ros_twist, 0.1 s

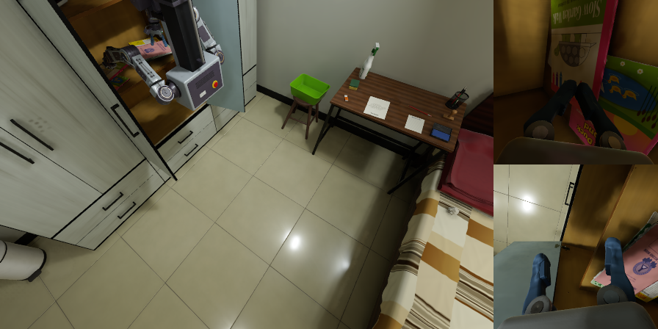R 363 -50 1181, 3 16 -99, 84 54 11, 72. L 643 218 1071, 78 0 -63, -63 0 -78, 0. Base. Camera -941 695 1872, 35 -41 -85, -80 -60 -4

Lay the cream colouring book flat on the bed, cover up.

right_twist: {linear: {x: 0.000, y: 0.000, z: -0.003}, angular: {x: 0.00, y: 0.00, z: 0.00}}
right_gripper: {position: 0.072}
left_twist: {linear: {x: 0.000, y: 0.000, z: -0.009}, angular: {x: 0.00, y: 0.00, z: 0.00}}
left_gripper: {position: 0.000}
cmd_vel: {linear: {x: 0.000, y: 0.000}, angular: {z: 0.00}}
